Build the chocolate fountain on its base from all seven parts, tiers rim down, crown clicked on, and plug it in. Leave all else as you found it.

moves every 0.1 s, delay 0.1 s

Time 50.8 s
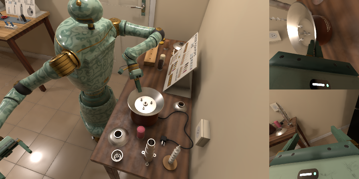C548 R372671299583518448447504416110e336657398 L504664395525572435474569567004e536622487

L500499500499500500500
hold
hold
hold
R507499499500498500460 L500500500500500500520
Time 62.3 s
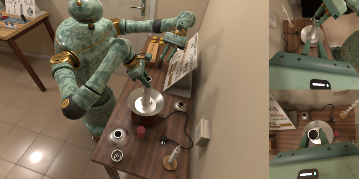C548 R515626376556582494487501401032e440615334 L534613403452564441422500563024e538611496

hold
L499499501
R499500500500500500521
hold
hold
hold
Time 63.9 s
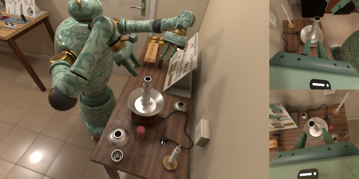C548 R501606376555582487477500403053e434600334 L534613404452564441422500563024e538611496

R516510461500511500500e491506495
R525519452500511500500
R530524449500511500500
R531525448500511500500
R532525448499512500500
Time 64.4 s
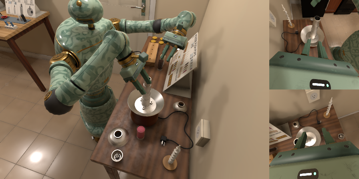C548 R512614353551583477458501409053e430603332 L534613403452564441422500563024e538611496

R532526447499512499500e507509501
R532526448499511499500
R531525448499511499500e514507505
R530525450499511499500e521507508
R528523454499510499500e523505510
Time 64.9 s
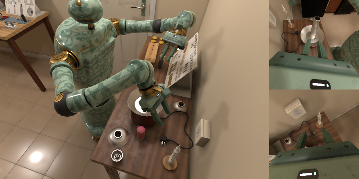C548 R529628325545583467440500420053e436608333 L534613404452564441422500563024e538611496

R523518463499508499500e520501510
R516512474499506499500
R509507485
R504503494499501499500
R501500499
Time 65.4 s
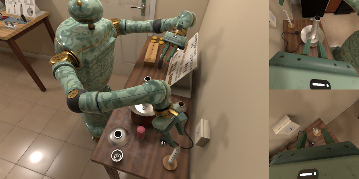C548 R538635310541583462432500427053e445609338 L534613404452564441422500563024e538611496

hold
hold
R502503498500500500487
R505508495
R508513493
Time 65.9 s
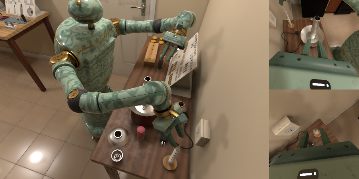C548 R539636310541583461431500427040e446610338 L534613404452564441422500563024e538611496

R508514493499500500500
R506512494
R504509496
R502504498
hold
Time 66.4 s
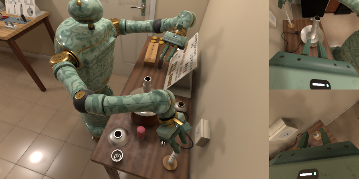C548 R542643306541582461431500427040e450613340 L534613403452564441422500563024e538611496

hold
R499499500500500500460
hold
hold
hold
hold
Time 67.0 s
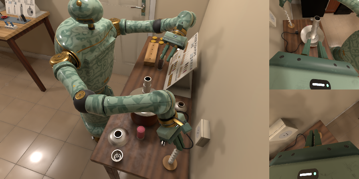C548 R542643306541582461431500427005e450613341 L534613404452564441422500563024e538611496

R500496501
R500492501
R499486501
R498481502500499499500
R496474508500496499500
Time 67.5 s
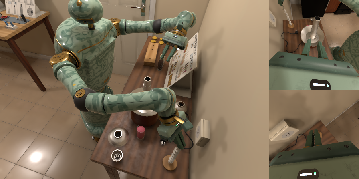C548 R542639306541582461432500427005e450612341 L534613404452564441422500563024e538611496

R493467514500492500500
R489460522500488500500
R487457530500484500500
R485454534500482500500
R484453536500481501500
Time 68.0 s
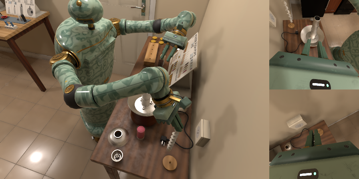C548 R538620317549582470448500415005e444603339 L534613404452564441422500563024e538611496

R483452537500480501500
R483452537501480500500
R483452537501480500500
R483452537500479500500
R483452538500479500500
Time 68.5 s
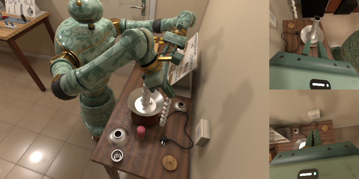C548 R529595336556582489481500402005e438591339 L534613403452564441422500563024e538611496

R483453539500480500500
R483456542500480500500
R483460544500480500500
R484467548500480500500
R485473550500481500500
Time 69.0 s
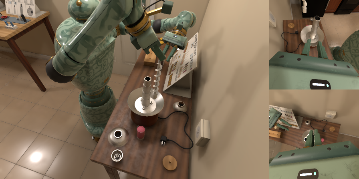C548 R520572358556582510519500402005e437578346 L534613404452564441422500563024e538611496

R487480545501484500500
R490487537501487500500
R493494524500491500500
R496499513500495500500
R498500505
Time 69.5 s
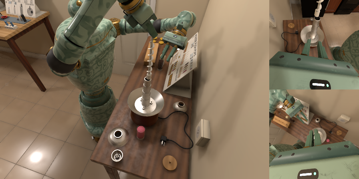C548 R515564377552582524542500409005e438572352 L534613404452564441422500563024e538611496

hold
hold
R500501500
R500503501500500501500
R500506500501500501500
